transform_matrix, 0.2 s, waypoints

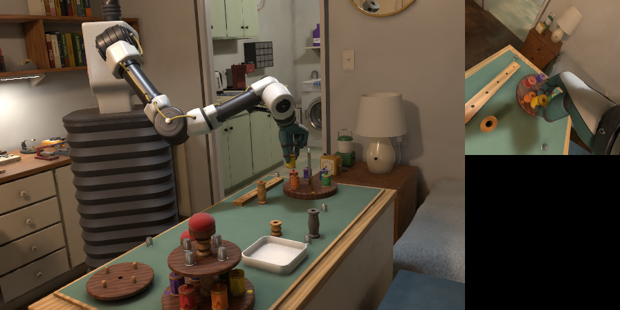R 520 -330 143, 0 0 -100, 62 78 0, 22, tips 15 29 124, 24 65 125, 6 67 125, -10 43 56, -22 41 51. Base. Camera 169 -1583 479, 13 96 -24, 99 -15 -7
matrix: -0.781 0.625 -0.004 0.520 0.625 0.781 0.004 -0.330 0.005 0.001 -1.000 0.143; gripper: 0.022; thumb: 0.015 0.029 0.124; index: 0.024 0.065 0.125; middle: 0.006 0.067 0.125; ring: -0.010 0.043 0.056; little: -0.022 0.041 0.051
base: 0.000 0.000 0.000

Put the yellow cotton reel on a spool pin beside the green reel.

matrix: -0.800 0.600 -0.004 0.557 0.600 0.800 0.003 -0.345 0.006 0.000 -1.000 0.144; gripper: 0.007; thumb: 0.016 0.039 0.121; index: 0.023 0.059 0.123; middle: 0.006 0.063 0.123; little: -0.021 0.041 0.051
